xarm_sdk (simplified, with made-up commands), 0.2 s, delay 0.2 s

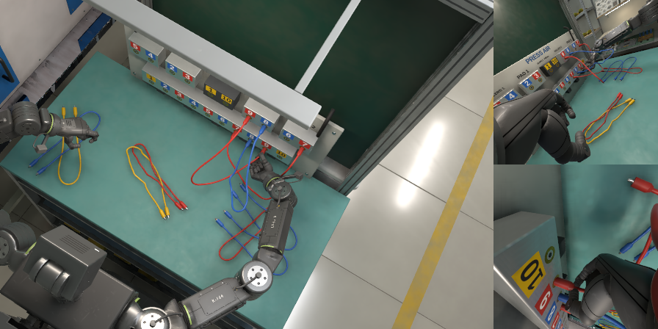R 721 -183 135, 59 80 12, 0 14 -99, 0, tips 15 31 89, 16 44 90, 5 38 52, -9 36 46, -19 35 43. L 412 247 260, -2 -25 -97, -78 61 -14, 14, tips 14 -21 90, 14 -58 91, 6 -37 62, -8 -34 55, -18 -33 50. Base. Camera 19 -312 1710, 38 8 -92, 49 -86 13
right.set_servo_cartesian([721.1, -182.7, 134.7, -83.3, 4.7, -35.7])
right.set_gripper_position(0)
right.move_thumb(15.1, 31.3, 88.9)
right.move_index(16.0, 43.9, 90.5)
right.move_middle(5.2, 38.0, 52.2)
right.move_ring(-8.6, 36.5, 46.3)
right.move_little(-18.9, 35.4, 42.8)
left.set_servo_cartesian([411.7, 246.6, 260.3, -171.6, -11.9, -130.1])
left.set_gripper_position(146)
left.move_thumb(14.4, -20.9, 90.2)
left.move_index(14.1, -58.0, 91.3)
left.move_middle(5.5, -36.7, 62.0)
left.move_ring(-8.4, -33.7, 55.4)
left.move_little(-17.7, -32.6, 49.8)
base.move(0.0, 0.0, 0.0)

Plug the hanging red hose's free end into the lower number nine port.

right.set_servo_cartesian([723.5, -184.2, 136.8, -83.3, 4.7, -35.7])
right.move_thumb(18.0, 51.8, 75.6)
right.move_index(21.0, 23.8, 75.1)
right.move_middle(5.2, 38.0, 52.1)
right.move_ring(-8.9, 35.8, 46.9)
right.move_little(-18.5, 35.4, 43.0)
left.set_servo_cartesian([413.0, 246.8, 259.7, -171.7, -11.9, -130.0])
left.move_thumb(14.4, -20.9, 90.1)
left.move_middle(5.5, -36.7, 62.1)
left.move_ring(-8.4, -33.7, 55.5)
left.move_little(-17.1, -32.7, 49.0)
